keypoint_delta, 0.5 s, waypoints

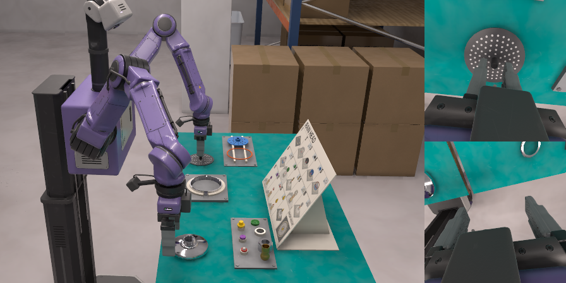R -82 695 971, 0 100 0, -4 0 -100, 94. L -30 895 1851, 0 100 0, -4 0 -100, 28. Base. Camera 937, 1 42 91, 100 -2 0

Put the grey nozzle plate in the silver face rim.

R500500500501500500501500500 L501519501501499500501499500 B500500501
